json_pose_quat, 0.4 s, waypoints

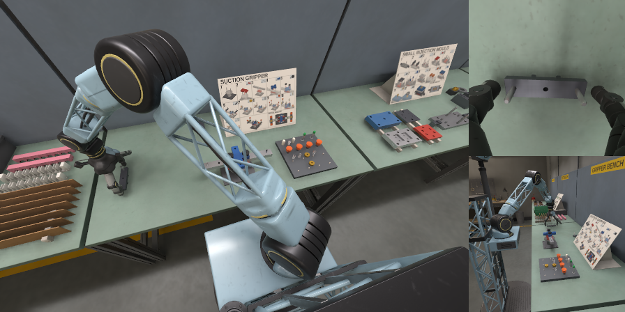R 553 556 35, 1 0 -100, 100 -4 1, 131, tips 0 -79 175, 30 124 157, 0 76 178, -30 125 157. Base. Head -17 54. Camera 11 183 755, 56 -17 -81, -29 -96 0
{"arm": {"position": [0.553, 0.556, 0.035], "rotation": [0.002, 0.721, 0.693, 0.004], "gripper": 0.131, "thumb": [0.000, -0.079, 0.175], "index": [0.030, 0.124, 0.157], "middle": [0.000, 0.076, 0.178], "ring": [-0.030, 0.125, 0.157]}, "base": [0.000, 0.000, 0.000], "head": [-0.296, 0.941]}

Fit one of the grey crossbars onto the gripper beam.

{"arm": {"position": [0.552, 0.555, 0.024], "rotation": [0.002, 0.721, 0.693, 0.005], "thumb": [0.000, -0.078, 0.176], "index": [0.030, 0.125, 0.157]}}
